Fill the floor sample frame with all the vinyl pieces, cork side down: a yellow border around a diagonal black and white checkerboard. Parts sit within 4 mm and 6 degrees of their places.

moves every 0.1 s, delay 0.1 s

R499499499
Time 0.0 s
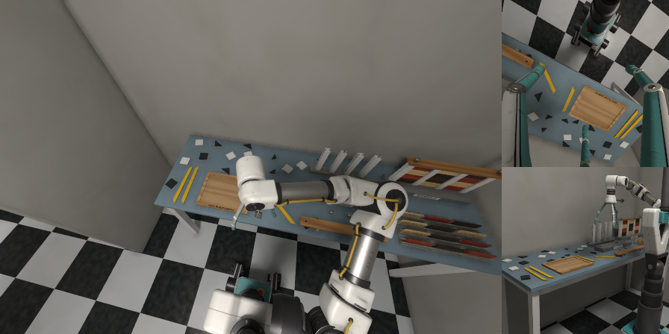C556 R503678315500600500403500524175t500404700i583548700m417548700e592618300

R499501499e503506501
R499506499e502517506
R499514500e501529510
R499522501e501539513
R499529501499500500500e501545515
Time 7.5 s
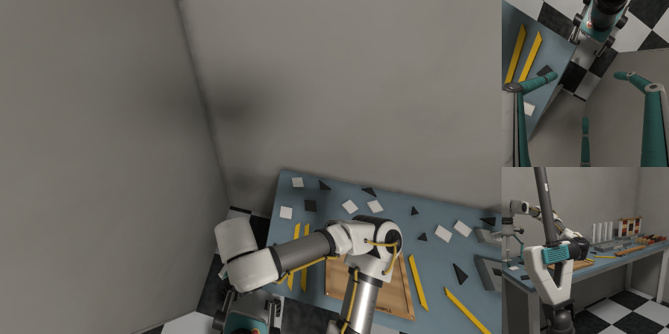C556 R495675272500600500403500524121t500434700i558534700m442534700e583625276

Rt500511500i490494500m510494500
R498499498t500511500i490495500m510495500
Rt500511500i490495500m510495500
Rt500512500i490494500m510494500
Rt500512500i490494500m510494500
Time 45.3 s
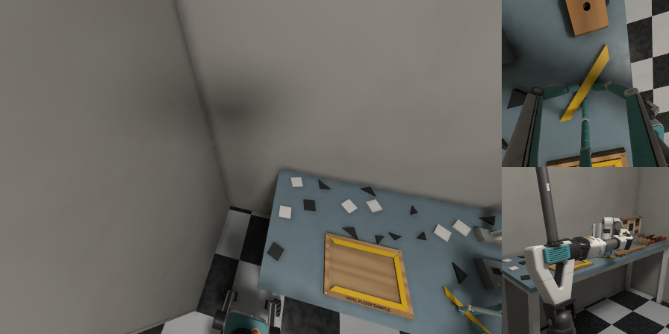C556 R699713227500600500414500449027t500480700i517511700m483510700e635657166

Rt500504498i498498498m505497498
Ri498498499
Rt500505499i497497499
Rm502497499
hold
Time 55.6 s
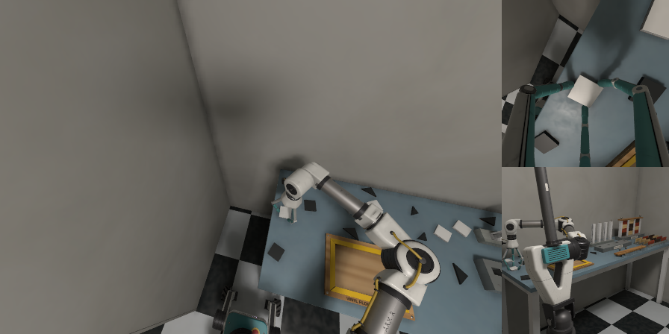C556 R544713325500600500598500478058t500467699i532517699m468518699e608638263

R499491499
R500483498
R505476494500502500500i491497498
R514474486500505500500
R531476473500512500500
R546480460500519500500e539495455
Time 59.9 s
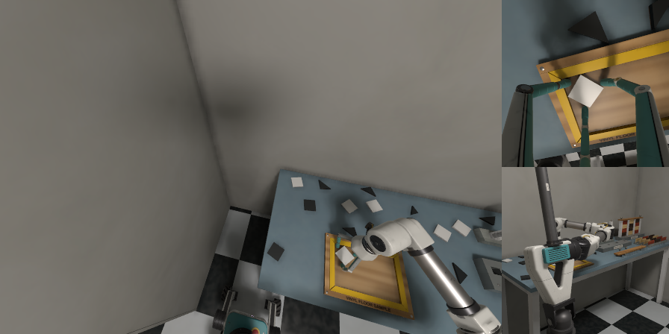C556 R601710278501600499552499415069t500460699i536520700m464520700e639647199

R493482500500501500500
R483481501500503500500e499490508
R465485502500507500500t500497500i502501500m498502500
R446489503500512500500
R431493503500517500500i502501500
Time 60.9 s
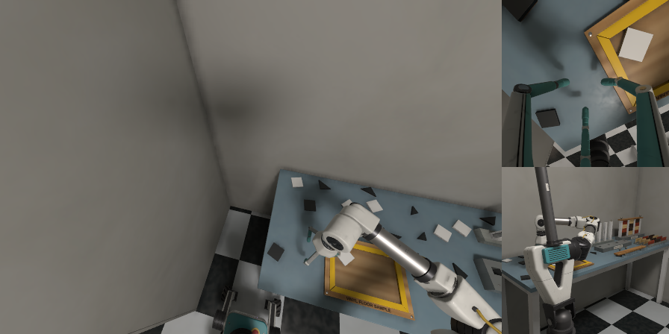C556 R559703280501600500518499402073t500457699i537521700m463522700e630634230

R426503503500521501500e465485558
R434506502500519501500e464486551
R446507502501515501500
R461508502501511501500
R474506501501507501500
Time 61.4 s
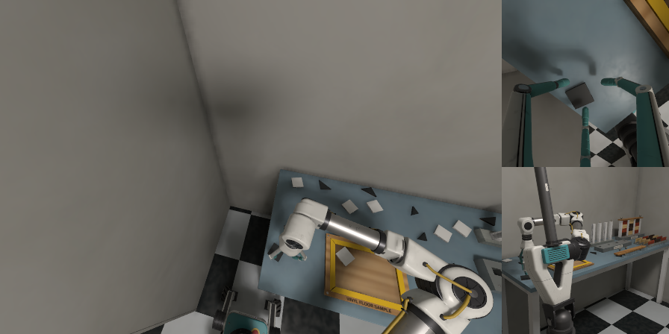C556 R534705282501600500492500400074t500457699i537521700m463522700e616627251

R486504500
R493502499
R497500499
hold
hold
R497505498
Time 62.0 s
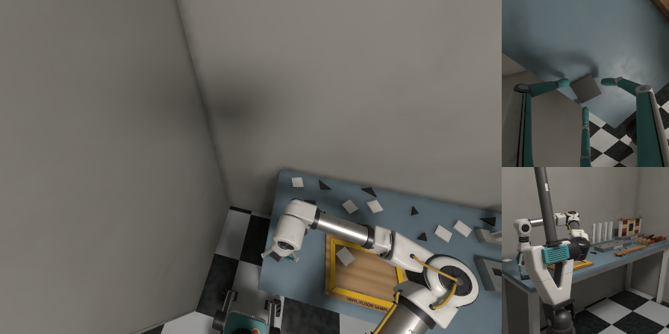C556 R530707282500600500489500401074t500457699i537521700m463522700e614627254

R496510497
R496514497
R497513498
R498509499
R499505499t500503500i497499500m502498500
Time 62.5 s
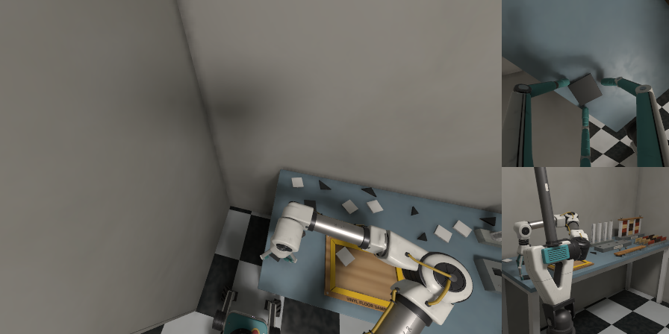C556 R529711281500600500489500401074t500457699i537521700m463522700e613629255

R499501499t500508500i493496500m507496500
R499499499t500512500i490494500m510494500
Rt500512500i490494500m511494500
Rt500501499i498499499m504497499
Rt500505498i494496497m508493497
Ri494497498m509492497
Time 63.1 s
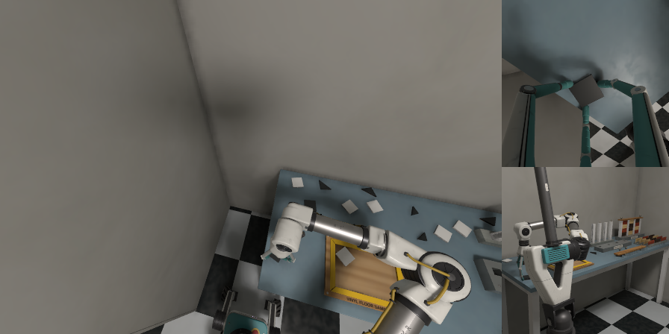C556 R529712281500600500489500401060t500463699i530517700m468520700e613630255

Rm508493498
hold
hold
R499491499
R500484499500501500500
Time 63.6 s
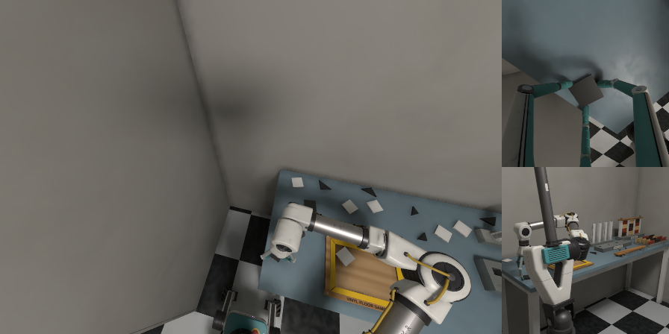C556 R529712281500600500489500401059t500464699i529517699m468519699e613630255

R506477498
R516475496500502500500
R536477492500505500500i495498499m507492498e528498462
R554481488500508500500e538504446
R567487485499510500500e545512433
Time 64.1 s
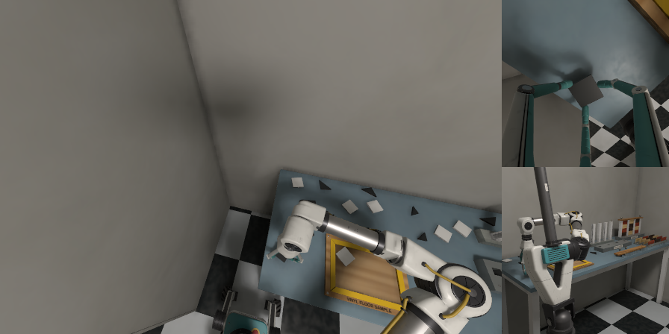C556 R540703279500600500484500401059t500463699i529517699m467518699e622628244

R572493483499511500500e543520428
R573497483499511499500e538525427
R573498484500511499500e531524426
R572498483500511499500
R572499484500511499500
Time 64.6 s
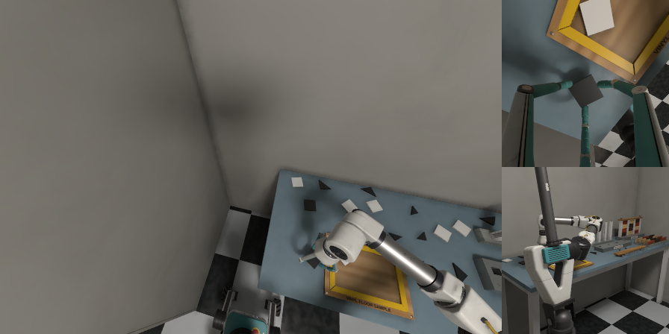C556 R567702274499600500470500405059t500463699i529517699m467518699e634635220

R573501484500511499500
R572503484500511499500
R565506485500510499500
R555509488500508499500
R541510491500506499500
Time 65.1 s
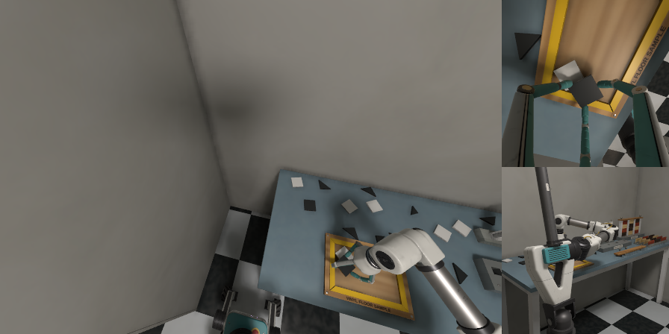C556 R597703267499600500455500410059t500463699i529517699m467518699e639646192

R528510493500505499500
R516507496
R508504498i497498500
R503500499500500499500
hold
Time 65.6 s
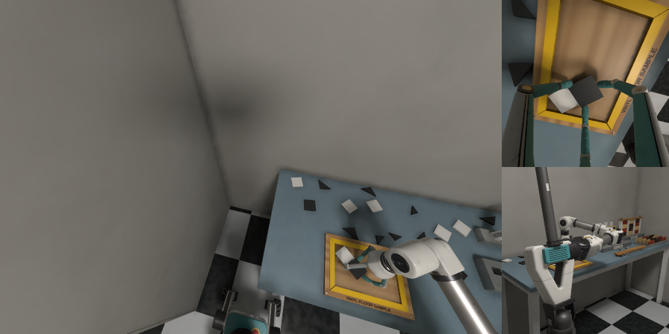C556 R608707265499600500451500413059t500463699i529517699m467518699e639651183

hold
hold
R498500500500499499500
R498502500
R498504500
R499504500500499500500
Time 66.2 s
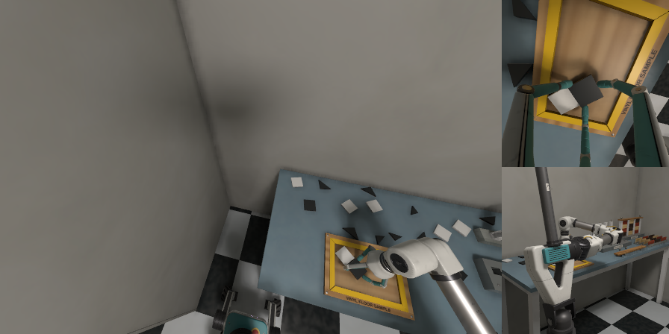C556 R608708265500600500452500413059t500463699i529517699m467518699e639651184

R499504500
R499503499
R498502500
hold
R498501500
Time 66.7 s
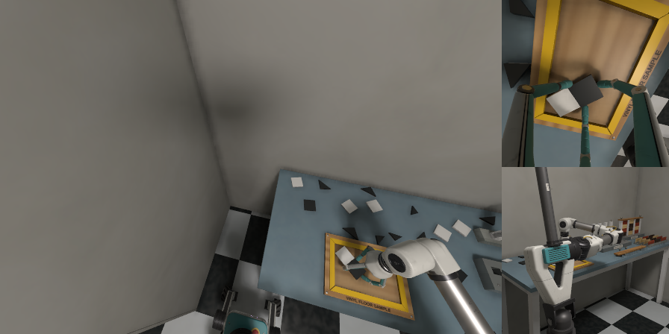C556 R608710266500600500452500412059t500463699i529517699m467518699e639651183

R499502500t500505500i498499500m506495499
R499501499t500502500i499500500m502498500
R499499499t500499500i501500500m499500500
R499497499t500499500i501501500m499500500
Rt500498500i502501500m499501500
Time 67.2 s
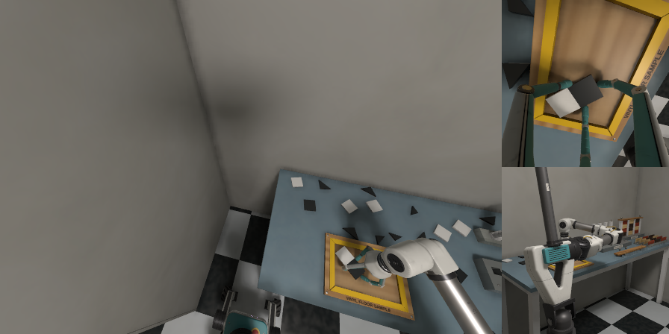C556 R608711266500600500452500412062t500462699i530517699m466519700e639651183

Rt500498500i502501500m498501500
Rt500497500i502501500m498501500
Rt500499500i504502500
hold
R498495499
R498487499
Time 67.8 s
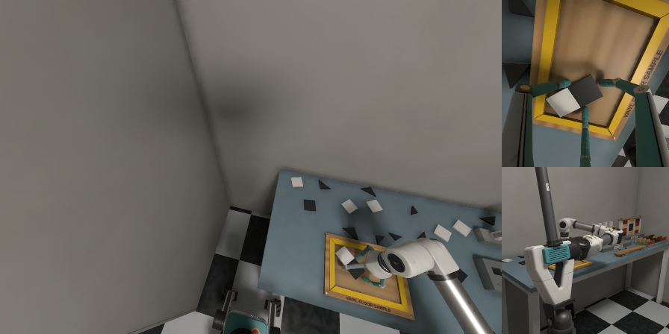C556 R608710266500600500452500412068t500459699i534520699m464520700e639651183

R500482505500501500500t500499500
R502482515500502500500
R506486531500506500500t500497500i503502500m498501500e502486528
R510489549500511500500e500480541
R513492563500515500500i502501500e497478552
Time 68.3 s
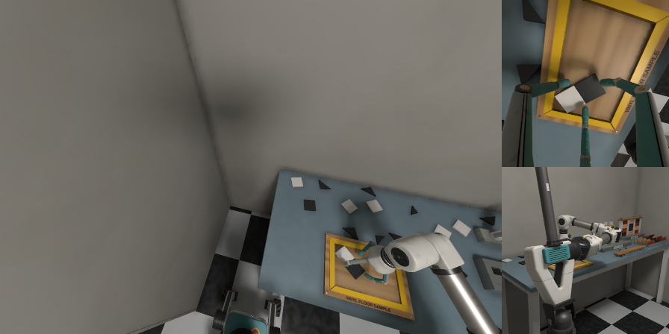C556 R609705270500600500450500413070t500458699i536521699m464521700e639649188

R515495570500518500500
R515497572500518499500
R515498572501518499500
R515499572501518499500
R515500572501519499500e479491563
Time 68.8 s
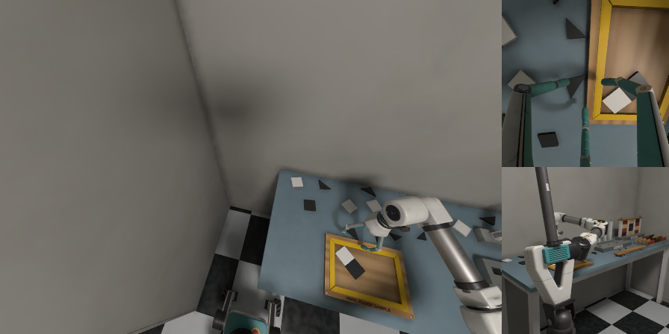C556 R615703298499600499431499428074t500457699i537522699m463521700e636640213

R514503568501518499500e477493558
R512505561502516499500
R510507548502512499500
R508507536502509499500
R505505522501506499500
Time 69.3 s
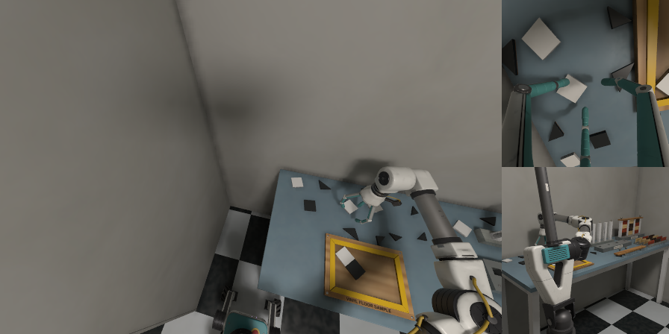C556 R622705325499600499415499447074t500457699i537522699m463521700e627637236

R502503512
R500501505
hold
R499499500
hold
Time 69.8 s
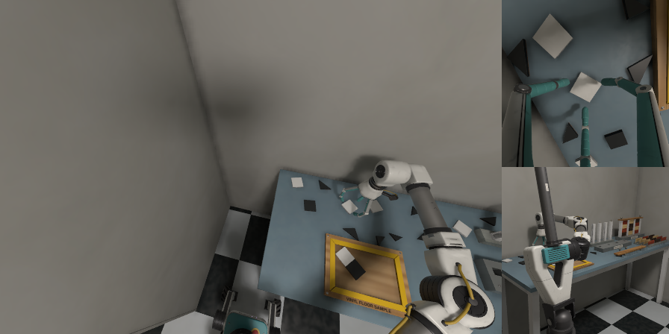C556 R623707332500600500413500452074t500457699i537522699m463521700e624638242

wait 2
R498504499
R498510498
R499514498
R500513499
R499508499
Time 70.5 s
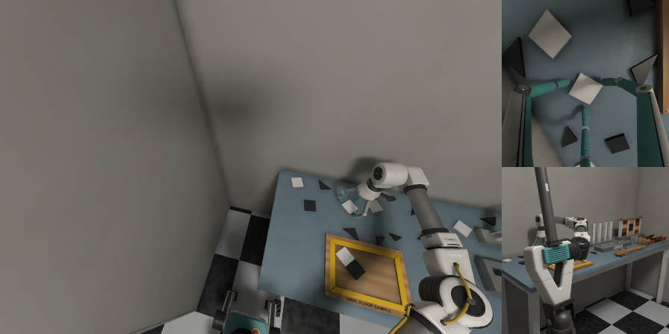C556 R623710332500600500413500451074t500457699i537522699m463521700e625639242

R499505499t500503500i498499500m503499500
R499501499t500508500i493496500m507496500
R499499499t500512500i490494500m510494500
Rt500512500i490494500m510494500
Rt500500499i497499499m503499499
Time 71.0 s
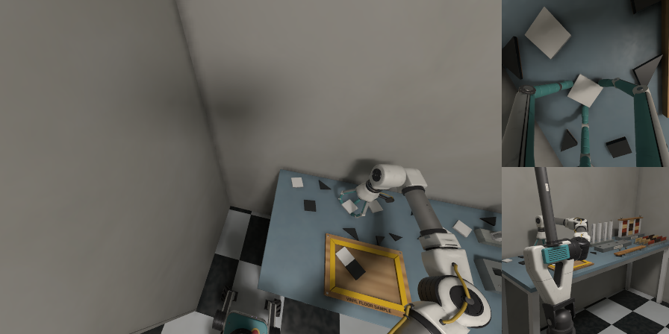C556 R623712332500600500413500451059t500466699i533518700m467518700e625640242

Rt500502499i491496498m509496498
hold
Rt500504499
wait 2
R499491499
R499483498
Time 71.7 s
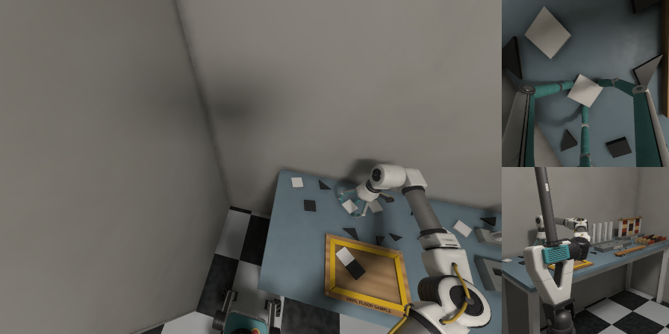C556 R623712332500600500413500451058t500466699i532517700m468517700e625640242

R498475491m509497498
R497473479
R497475457
R496480437500499500500
R495487423e528504432
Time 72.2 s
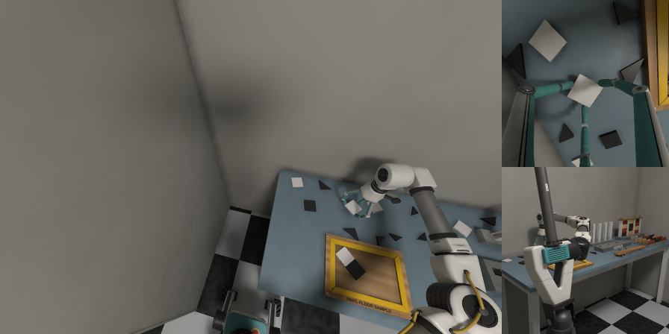C556 R623704326500600500413500451058t500466699i532517700m468517699e628637236

R495493417500498501500e525508428
R494498416499498501500
R494502417499498501500
R494506424
R495510435499499500500
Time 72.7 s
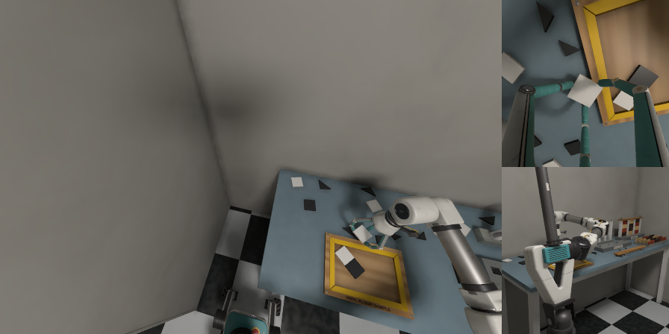C556 R621702294500600501414501449058t500467699i532517700m468517699e638642206

R496511451499499500500
R497511466t500503500i491498498
R497508480
R498504489
hold
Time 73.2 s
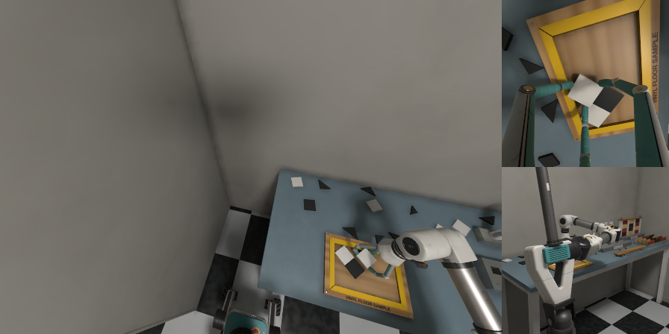C556 R620707273500600501414500448058t500467699i532518699m468517699e639650187

R499499498499499500500
hold
hold
R499499499500500500500
Rm510498498
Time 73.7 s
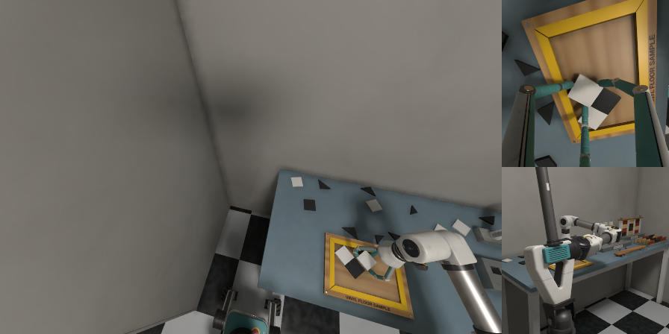C556 R620708273500600500415500448058t500467699i532518699m468518699e639650187

R499499500
R499500500
R499502500i490497498
R499504500
R499504499
R499504499
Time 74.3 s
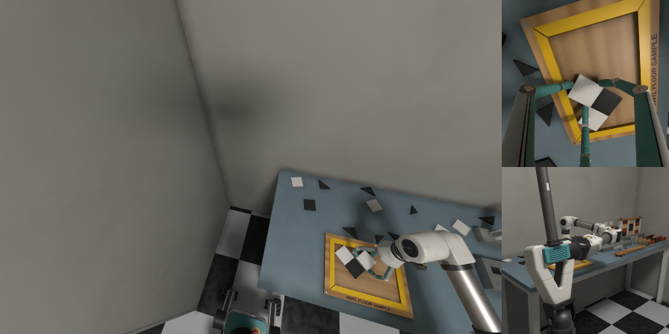C556 R620709273500600500415500448058t500467699i532518699m468518699e639650187

R498502499
R497501500
R497501501
R497502501
Rt500501499i495499499m505498499
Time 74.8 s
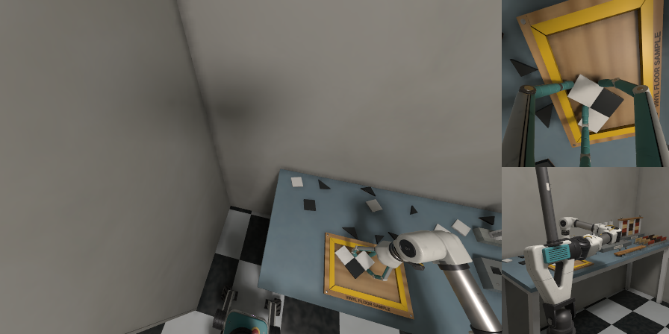C556 R620711273500600500415500448058t500467699i532518699m468518699e639650187

Rt500499500i500500501m500500501
R499498499i501500500m499501500
Rt500498501i501501500m499501500
Rt500498500i501501499m498501499
Rt500497500i502502500m498501500
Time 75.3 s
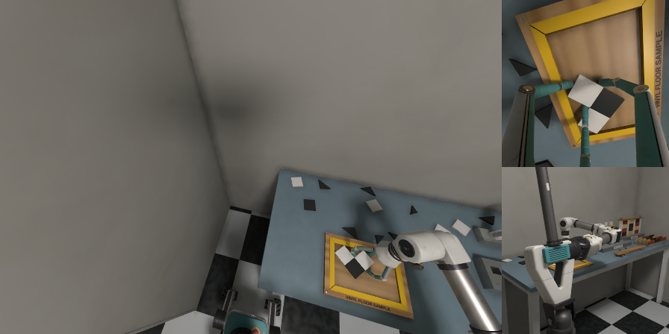C556 R620711273500600500415500448062t500465699i534519699m466519699e639650187

Rt500497500
Rt500497500i500501500m500501500
R499497499i499500500
R499490499
R500483501500499500500t500499500
R506480507500494500500
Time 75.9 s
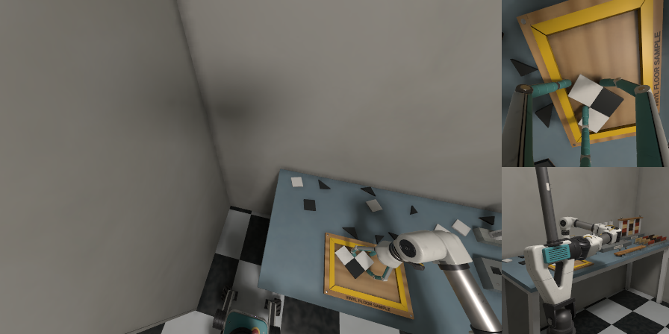C556 R620709273500600500415500448067t500460699i535520699m465520699e639650187

R516482516500488500500t500502500i498499500m502499500
R533487530500477500500t500508500i493496500m507496500
R546492541500467499500t500511500i490494500m510494500e500486533
R549499545501463499500t500511500i490494500m510494500
R545504541501465499500t500501500i499499500m501499500
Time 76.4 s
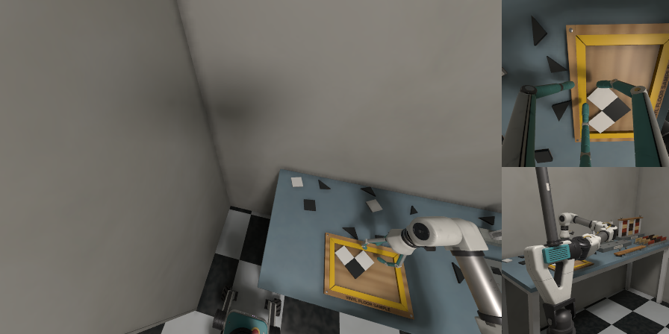C556 R633704285499600499437499422045t500472699i525514699m475515699e639645197

R535506531501473499500t500505499i493496498m506496498
R524507522501480499500t500502500i498499500m502499500
R514505513501488499500t500503501i497498501m503498501
R507503507t500498501i501501501m498501501
Rt500504499i494497499m505497499
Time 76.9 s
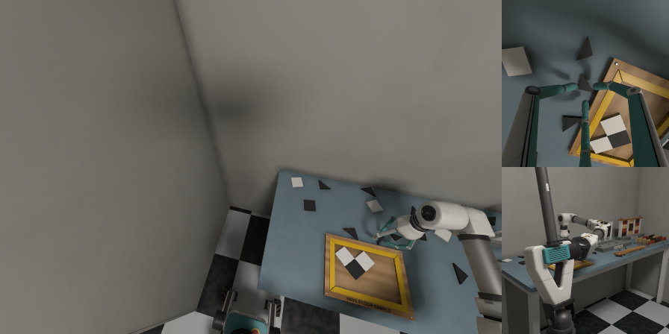C556 R644706294500600500461499408037t500474700i521512700m478512699e638643205

Rt500503500i498499500m502499500
Rt500503499i497498499m503498499
Rt500506499i492496498m508496498
Rt500500501i502501501m499500501
Rt500498501i504502501
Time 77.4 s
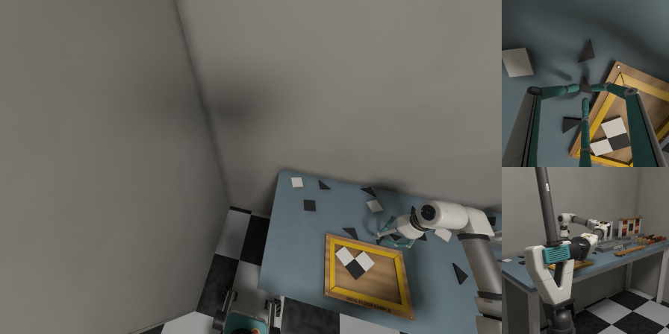C556 R645707295500600500462500408023t500481698i514508698m485509698e638643205

hold
hold
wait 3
R499505499
R498510499
R498514499
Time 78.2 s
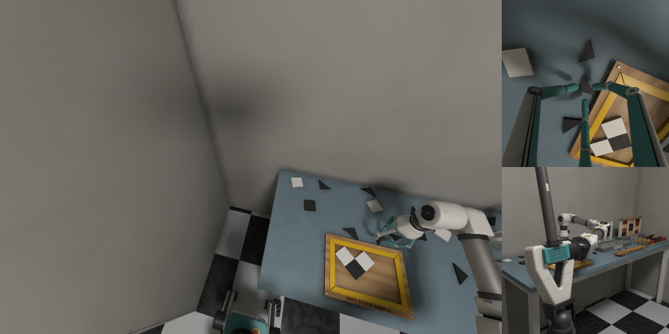C556 R645708295500600500462500408033t500477699i520511699m480511700e638643205

R499513499
R499509499
R499504499t500502500i498499500m503499500
Rt500505500i496498500m505498500
Rm505497500
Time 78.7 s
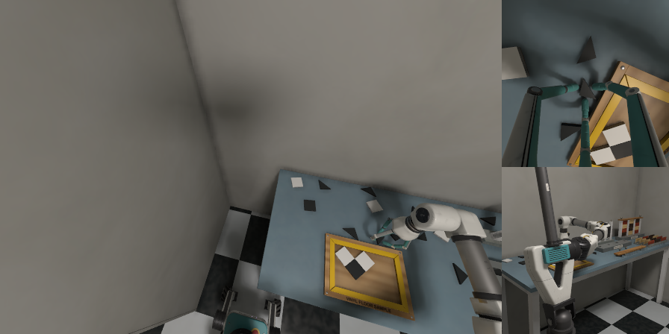C556 R644712295500600500462500408028t500480699i518510699m483510700e638645205

Rt500505500i496498500m505497500
Rt500505500i496498500m505497500
Rt500505500i496498500m505497500
Rt500502499i497498499m505498498
hold
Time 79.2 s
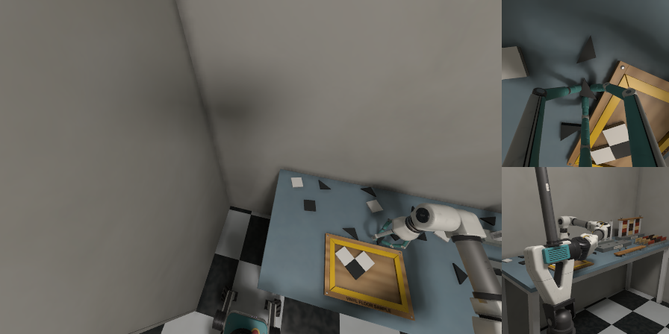C556 R644712295500600500462500408020t500484700i515509700m486508700e638645205

hold
Rm503498499
hold
hold
R499491499
R498483499
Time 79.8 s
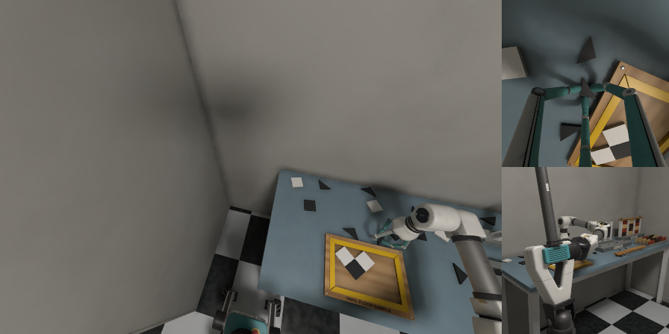C556 R644712294500600500462500408020t500484699i515509700m487508700e638645205

R492476498
R483475497501501499500
R465477493502503498500
R449481490503504498500
R437486488504505497500e501498489
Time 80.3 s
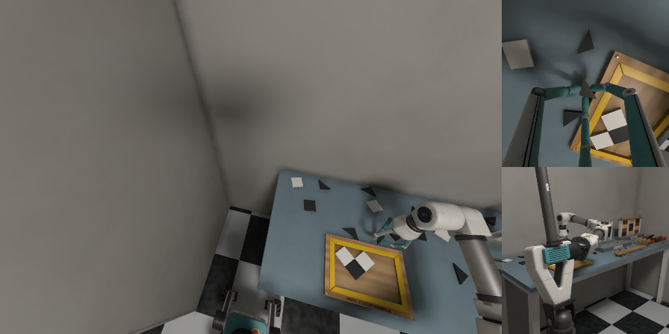C556 R638704293501600502460502408020t500484699i515509700m487508700e638643204

R432492487504505497500e501498491
R430498486505505498500e500498495
R431502486504505498500e500499500
R438505487504504499500e500499502
R446507489503504499500
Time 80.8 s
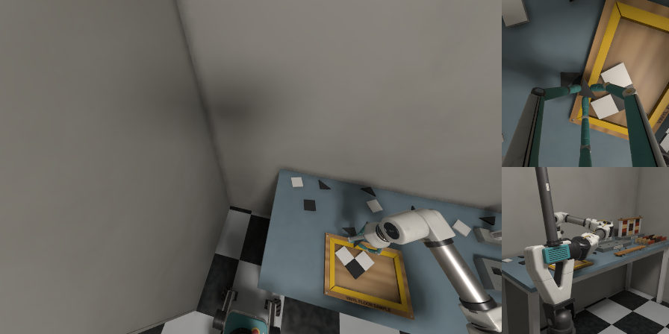C556 R608703289507599509453511412020t500484699i515509700m487508700e638642202

R459509491502503499500
R471508494502502499500
R482505496
R490502498
R495500499500500501500
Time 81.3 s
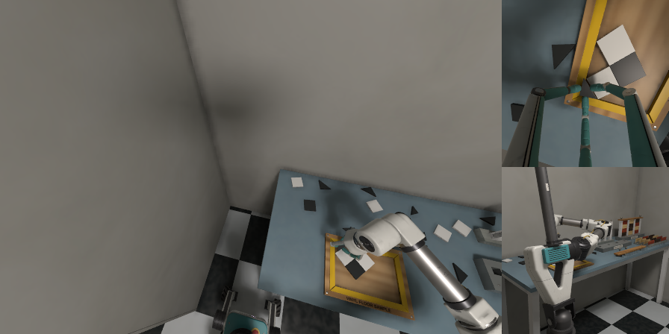C556 R596706286509599511451514414020t500484699i515509700m487508700e638641204

hold
hold
Ri496498499
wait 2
R499500500
R499502500
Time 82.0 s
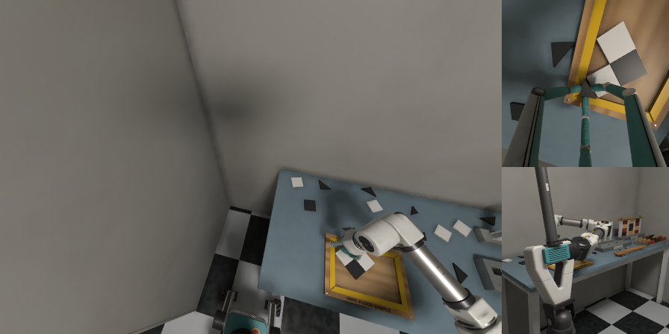C556 R596706286508599511451513414020t500484699i515509700m487508700e638642204

R499504500
R498504499
R497503497
R496501495
hold
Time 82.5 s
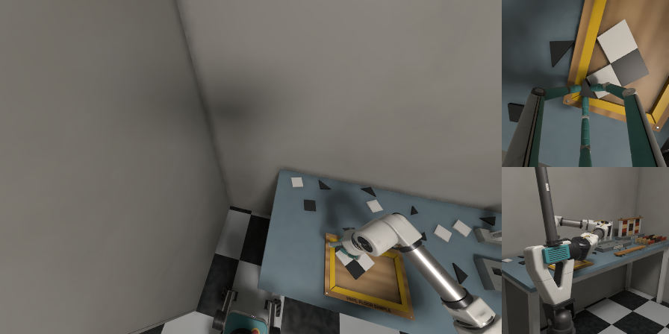C556 R595708286508599511451513414020t500484699i515509700m487508700e638642204

Rt500501500i497498499m502499499
R498498499i499500500m501500500
R498497499t500499500i501500500m500501500
Rt500499500i501501500m499501500
Rt500498500i502501500m498501500
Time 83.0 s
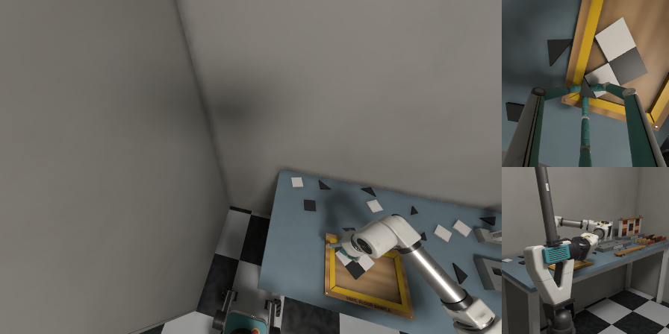C556 R595708286508599511451513414022t500483700i516509700m486508700e638642204

Rt500497500i502501500m497501500
Rt500498500i501501500m497502500
hold
hold
R497495504500501500500t500495500i504502500m496502500
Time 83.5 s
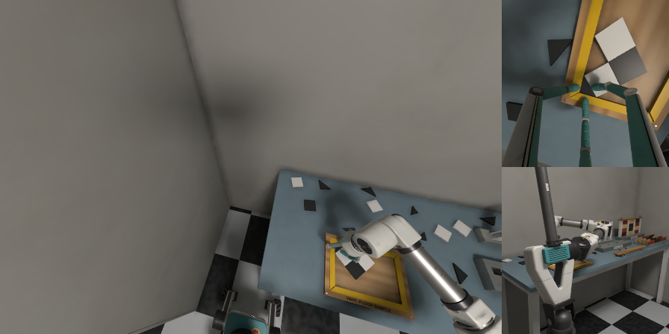C556 R595708285508599511451513414028t500480700i518510700m482510700e638642204

R495491510499503500500t500489500i509505500m491505500
R491488521499504500500t500485500i513507500m487507500
R487487532499506501500t500484500i514508500m485508500
R481490547499508502500t500488500i511507500m489507500e485483550
R476493560499510502500
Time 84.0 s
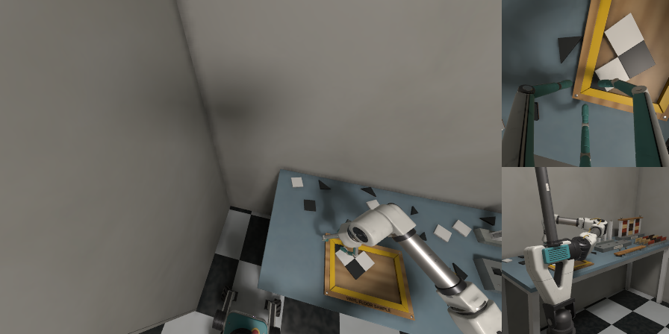C556 R592704293508599509446512417065t500460700i533519700m466519700e637639212

R472496568499512503500
R471498570499512503500
R472498571499512503500
R472498570499512502500e460495564
R472498571499512502500e456497561
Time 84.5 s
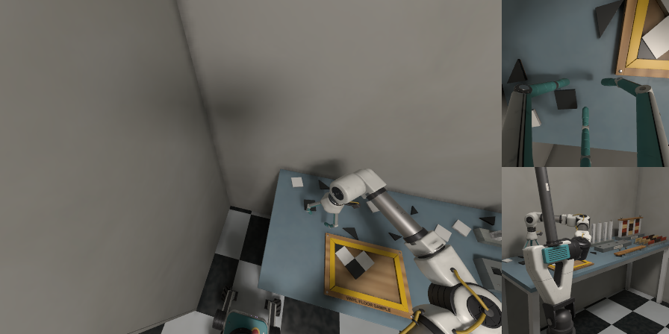C556 R581703322505600505432507427074t500457700i537522700m463522700e626634239

R472498571499512502500e451500559
R472498571499512502500e445504558
R472499569499512502500
R474502563499511502500
R478504554500509502500
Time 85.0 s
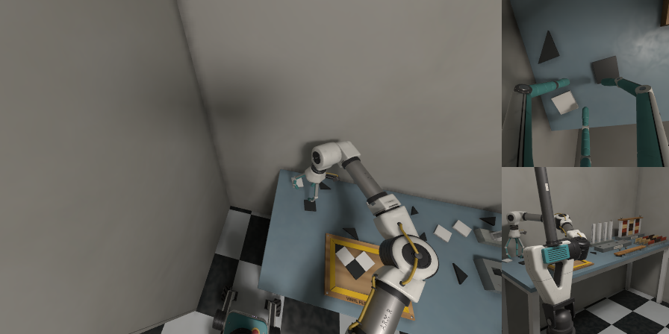C556 R569703354501600500419501441074t500457700i537522700m463522700e598634270

R484507540500507501500
R490508526501505500500
R494507514501503500500
R497505505
R499502501
